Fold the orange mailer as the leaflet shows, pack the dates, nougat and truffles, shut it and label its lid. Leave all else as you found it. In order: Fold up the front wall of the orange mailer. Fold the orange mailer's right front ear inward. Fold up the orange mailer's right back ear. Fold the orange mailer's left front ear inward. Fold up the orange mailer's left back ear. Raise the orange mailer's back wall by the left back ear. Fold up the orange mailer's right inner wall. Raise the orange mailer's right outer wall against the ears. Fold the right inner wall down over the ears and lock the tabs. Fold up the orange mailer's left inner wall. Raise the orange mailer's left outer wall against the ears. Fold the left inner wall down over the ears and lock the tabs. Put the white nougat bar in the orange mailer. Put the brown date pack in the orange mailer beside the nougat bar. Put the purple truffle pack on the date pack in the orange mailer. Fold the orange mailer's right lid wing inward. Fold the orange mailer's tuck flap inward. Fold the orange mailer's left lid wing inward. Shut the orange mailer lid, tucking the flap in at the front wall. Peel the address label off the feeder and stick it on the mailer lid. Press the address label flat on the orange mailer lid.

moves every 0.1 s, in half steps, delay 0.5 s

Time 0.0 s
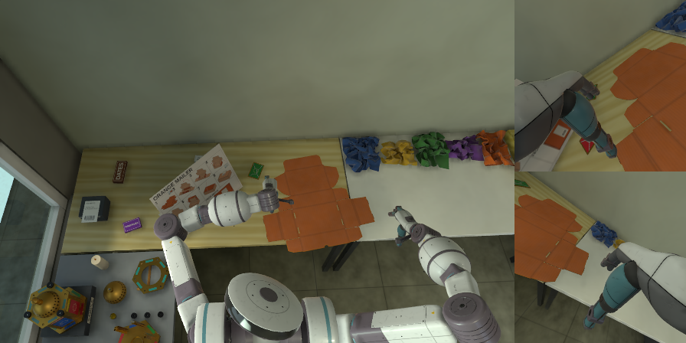C562 R652898394501600501495500600119t521486652i530630654m506630655e644772281 L511906437501600500504500400119t522514652i530370654m506370654e401876385

hold
R500496500 L500496500e506508499
R500486500e492478507 L500486500e511524496
R500472500e486462512 L501472498e519526492
R500460500e484450511 L500458500e520516490
R500450500e484446508 L500448500502500501500e523506490
R501444498e484442505 L500442500e524498491
R501448498503500500500e488446503 L501450498e520490490
R500454500e492450504 L500456500e513482490
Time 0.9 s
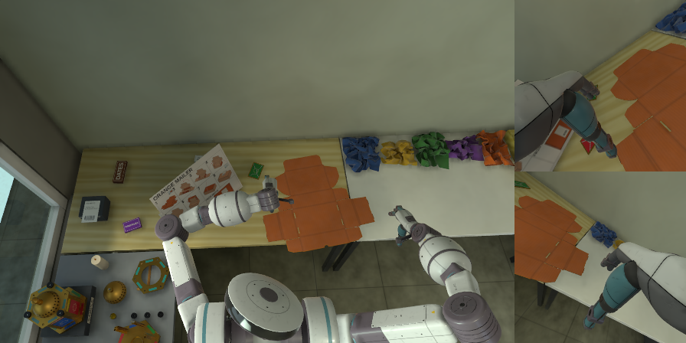C562 R653895394501600501495499600119t521486652i530630654m506630655e642768282 L512903437501600500504500400119t522514652i530370654m506370654e403879384

R500458500e495454506 L502458501e513478490
R502456501e495452506 L502454501e513476490
R502454501e496452505 L500454500e513474490
R500454500e495452504 L500454500e511474488
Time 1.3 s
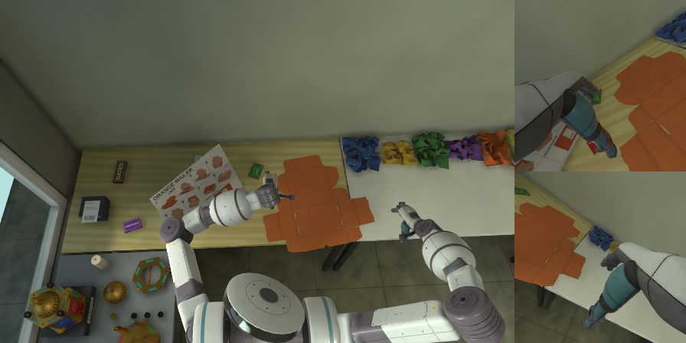C562 R652884394501600501495499600119t521486652i530630654m506630655e639757283 L511891437501600501504500400119t522514652i530370654m506370654e408879382

R498456499e495452504 L500456500e512476487
R498456499e496452505 L501456498503500500500e511474486
R500456500e496452505 L501456498e512474484
R501458498e498452506 L500458500e513474482
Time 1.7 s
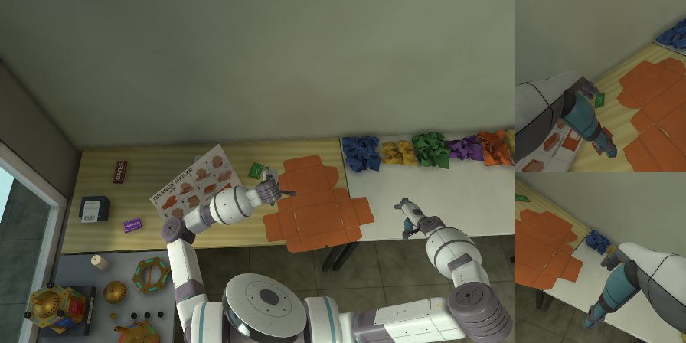C562 R653874394501600502495498600119t521486652i530630654m506630655e638747284 L512882437501600501504500400119t522514652i530370654m506370654e411874380

R501460498e498452509 L500462500e516474479
R500462500e499452512 L500464500e518476476
R499470502e502456514 L500472500497500500500e519482472
R500484500497500500500e504466518 L501488498e520494470
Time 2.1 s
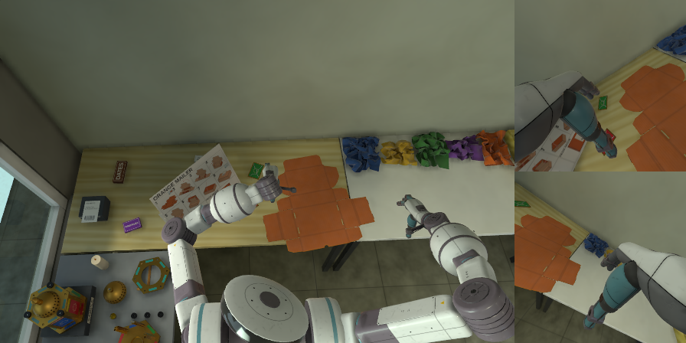C562 R652865394501600502495498600119t521486652i530630654m506630655e637737285 L512872437501600502504502400119t522514652i530370654m506370654e413868377

R502500501e501482518 L500502500e520514477
R502506501 L501510498e514520488
hold
hold
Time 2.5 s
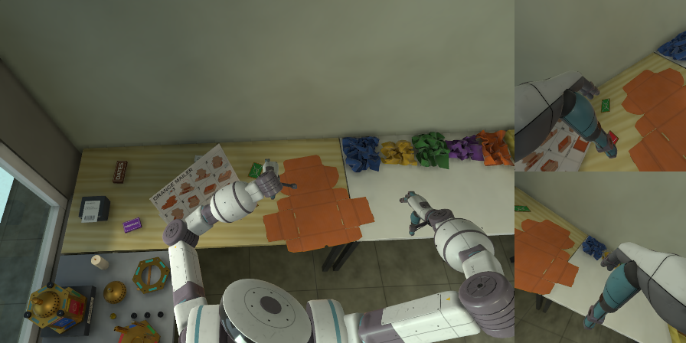C562 R652857394501600502495498600119t521486652i530630654m506630655e637727287 L511864437501600501504501400119t522514652i530370654m506370654e417863372

L500492500500500500500
hold
R500498500 L500498500 B500499500
B499496501
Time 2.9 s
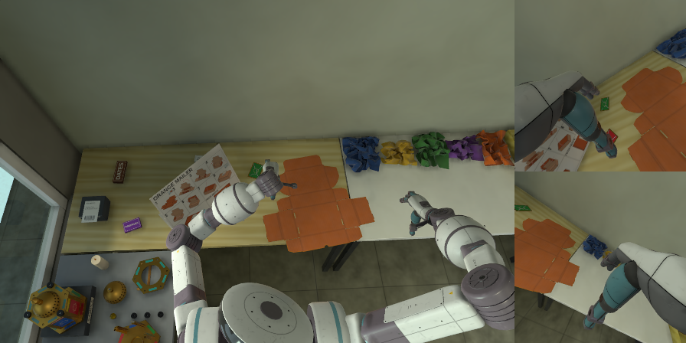C562 R653858394500600500495500600119t521486652i530630654m506630655e637725290 L512866437501600500504500400119t522514652i530370654m506370654e420866369

B498492502
B496489503
B495485503
B494482504
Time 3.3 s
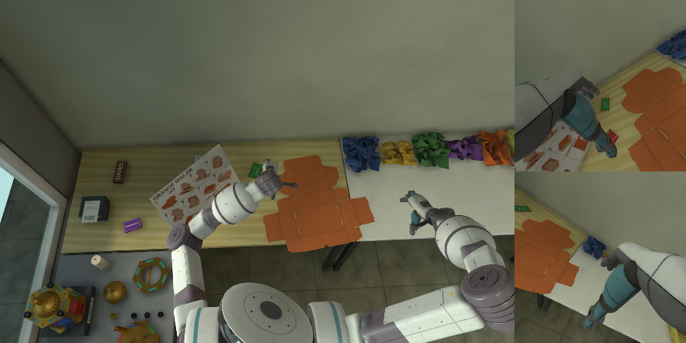C562 R652857394501600501495499600119t521486652i530630654m506630655e637725289 L512865437501600500504500400119t522514652i530370654m506370654e420866369

B494479505
B493476506
B492473506
B491470507
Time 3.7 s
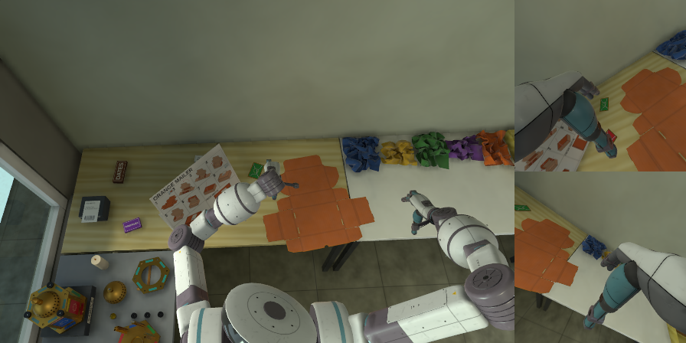C562 R656857394501600501494499600119t521486652i530630654m506630655e641725289 L514865436501600500504500400119t522514652i530370654m506370654e423866367

B491468507
B490466508
B489464508
B489463509
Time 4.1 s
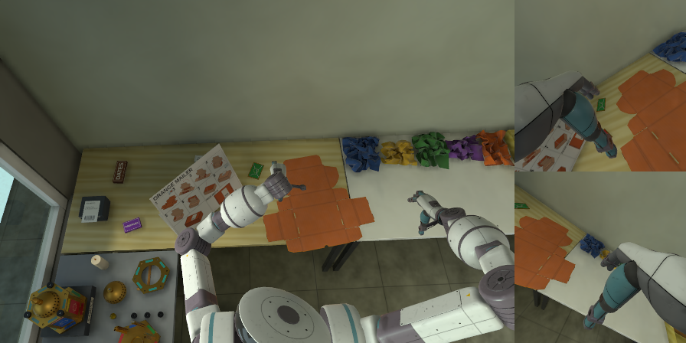C562 R663857394501600501493499600119t521486652i530630654m506630655e651725289 L521865434501600500506500400119t522514652i530370654m506370654e431866363

B489461509
B488460510
B488459510
B488459510
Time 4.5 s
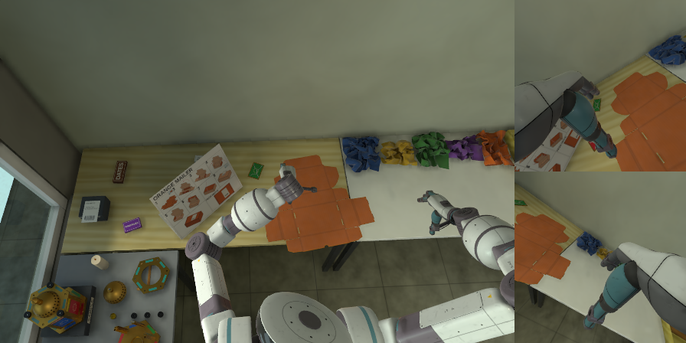C562 R675857394501600501490499600119t521486652i530630654m506630655e664725289 L532865430501600500508500400119t522514652i530370654m506370654e443866358

B488459509
B488460509
B488460509
B488461510
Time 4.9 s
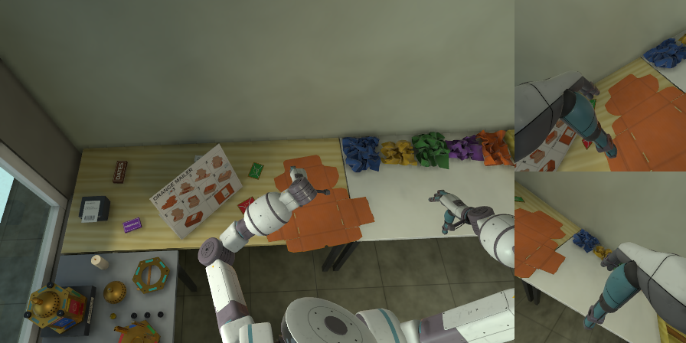C562 R688857394501600501488499599119t521486652i530630654m506630655e680725289 L544865427501600500511500401119t522514652i530370654m506370654e457866352

B489462509
B489463509
B490465508
B490467508
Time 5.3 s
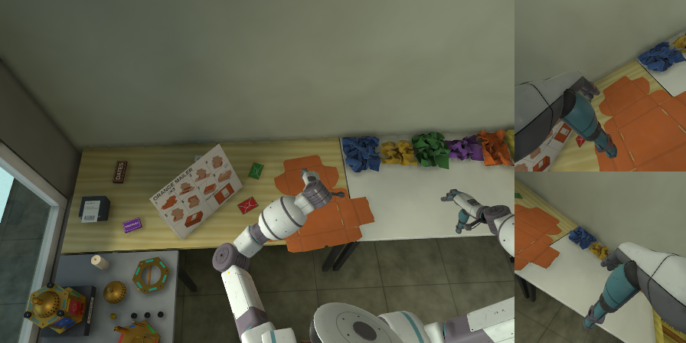C562 R701857395501600501485499599119t521486652i530630654m506630655e696725290 L556865424501600500514500401119t522514652i530370654m506370654e472866347

B491469507
B492472507
B493475506
B493478505
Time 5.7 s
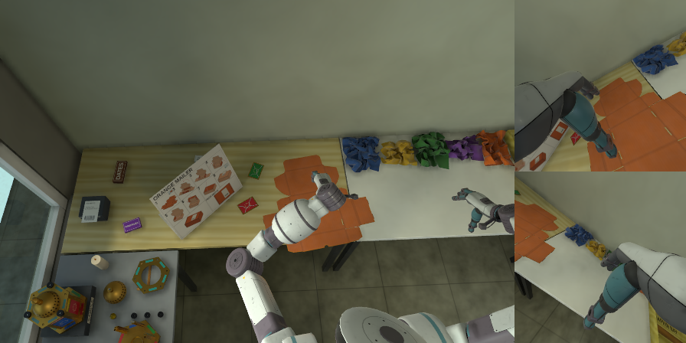C562 R713857396500600501482499598119t521486652i530630654m506630655e711725291 L568865421501600500516500401119t522514652i530370654m506370654e485866342

B494480504
B495483504
B496487503
B497491502
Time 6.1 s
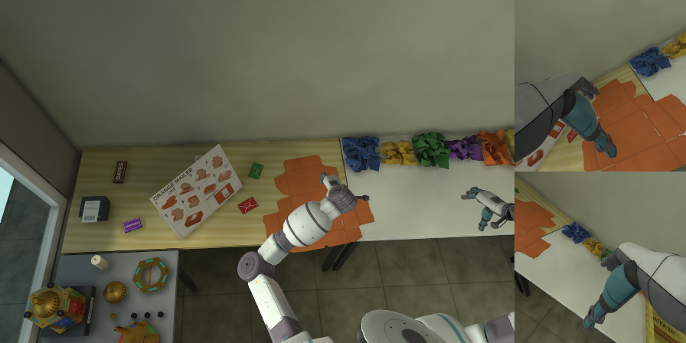C562 R723857397500600501480499598119t521486652i530630654m506630655e723725292 L577865420500600500518500402119t522514652i530370654m506370654e496865339

B498494501
hold
hold
hold
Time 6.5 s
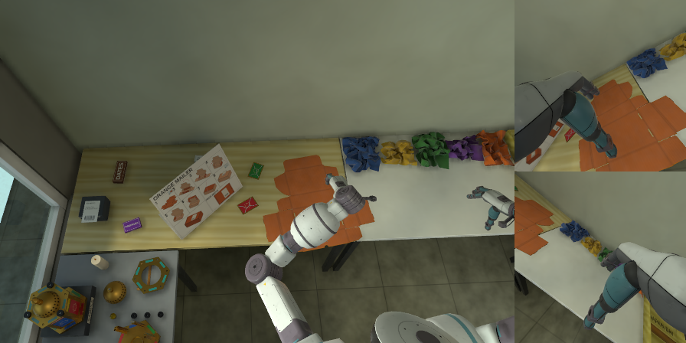C562 R729857398500600501479499598119t521486652i530630654m506630655e729725293 L582865419500600500519500402119t522514652i530370654m506370654e502865337

Lm500501500
Li498500500m500518500
Li495500500m501557481
Li493500499m502566457
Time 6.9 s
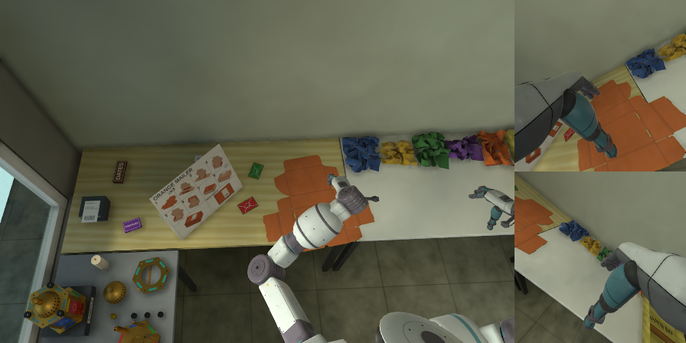C562 R730857398500600501479499598119t521486652i530630654m506630655e731725293 L583865418501600500520500402119t522514652i530370654m506370654e504865337

Li494500499m502551443
Lm502521458
hold
Lm500501494
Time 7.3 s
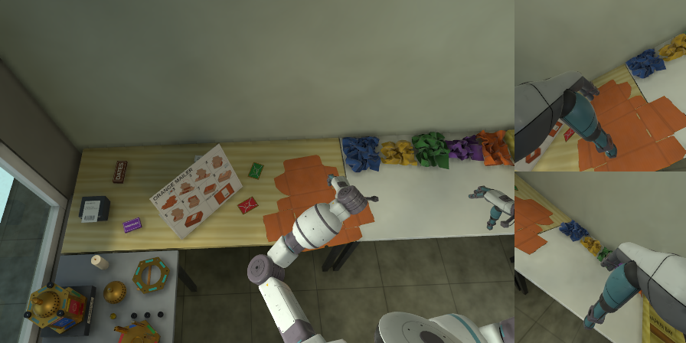C562 R729857398500600501479499598119t521486652i530630654m506630655e731725293 L583865418501600500520500402111t522514652i528371653m506395652e503865337

hold
hold
hold
Ri498500500m500490500
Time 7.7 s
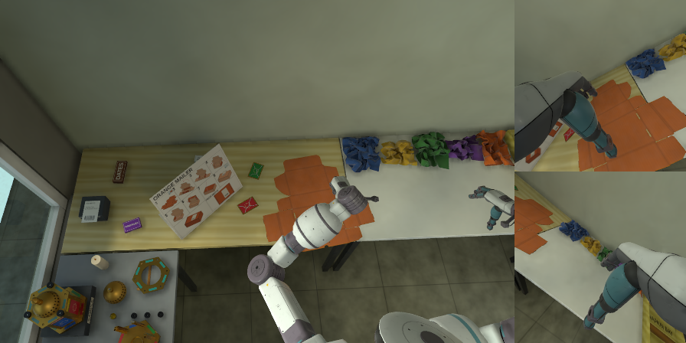C562 R729857398500600501479499598119t521486652i530630654m506630655e731725293 L583865418501600500520500402085t522514652i522371653m508445595e503865337

Ri496500500m500463493
Ri493500499m501436468
Ri494500499m502439450
Rm503464449
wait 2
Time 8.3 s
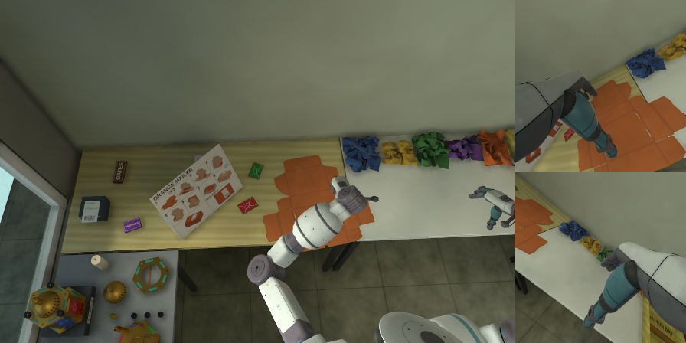C562 R729857398500600501479499598116t521486652i528629654m506616654e731725293 L583865418501600500520500402086t522514652i522371653m508445593e504865337

Rm500500496
hold
L500502500t500499500i500509502
L496512502500508500500t500495501i500512502
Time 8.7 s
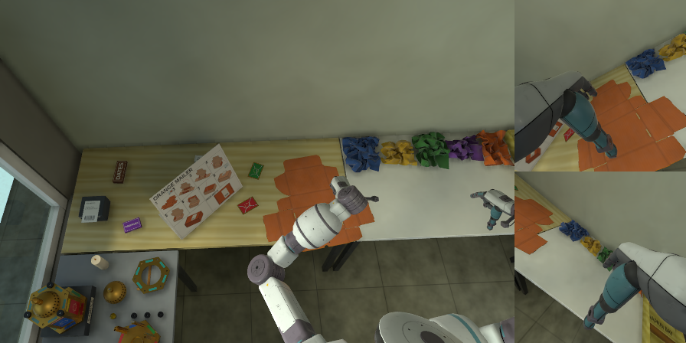C562 R729857398500600501479499598085t521486652i522629653m508555597e731725293 L583865418501600500520500402086t522514652i522371653m508445593e504865337

L490524503500516500500t500492501i500514501
L485532504500520500500t500490501i500511500
L485532504500522500500t500490500i500510500
L485532504500522500500t499490500i499510500
L488534503500522500500t499490500i499511500
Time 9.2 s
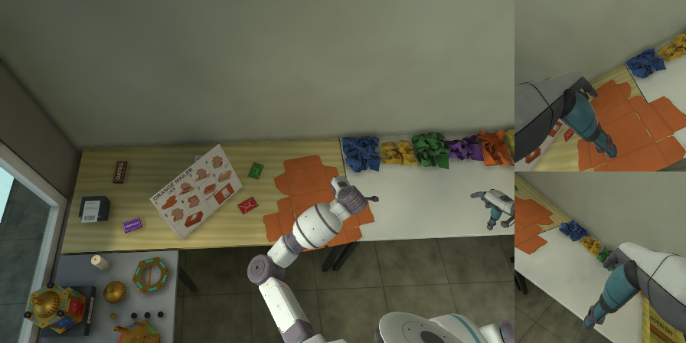C562 R730857398500600501479499598086t521486652i522629653m508555593e731725293 L583866419501600500518500402080t522512652i522378654m508445593e503866336

L486534505500522500500t500489500i500511500
L488532503500522497500t500489500i500511500
L485532504500520497500t500488500i501511500
L485534504500520500500t500489500i501511500
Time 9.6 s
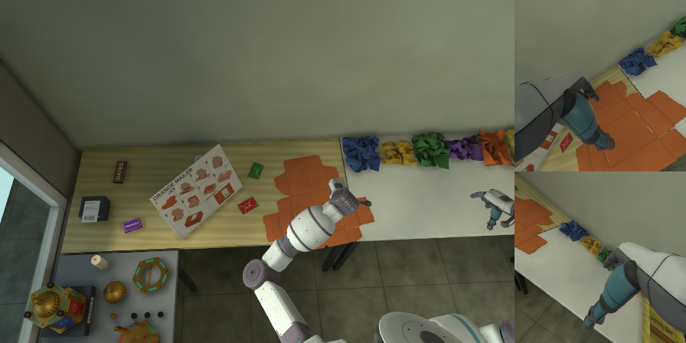C562 R729857398500600501479499598086t521486652i522629653m508555593e731725293 L580873419500600500502500400060t522499653i522393654m508445593e498869332

L486532505500522500500t500489500i501511500
L488532503500522500500t500490500i501511500
L488534503500520497500t500490500i501511500
L488534503501520498500t500490500i500504500
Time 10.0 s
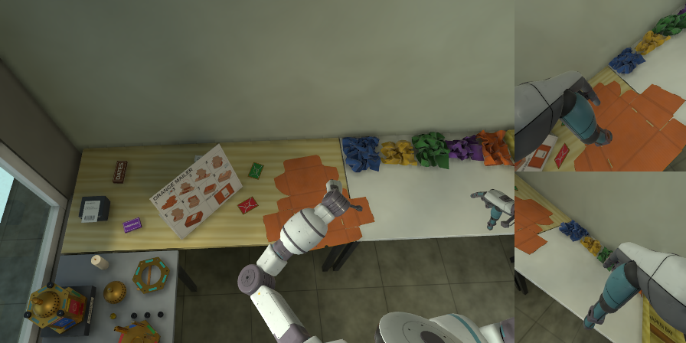C562 R730857398500600501479499598086t521486652i522629653m508555593e731725293 L578880420500600500487500401040t521486653i522406654m508445593e493871327

L486534505500522500500t500490500i500504500
L488532503500522500500t500489500i500503500e482498487
L488532503498520499500t501496499i501506499m500500499
L485532504500520500500t500501500i500500501m500501500
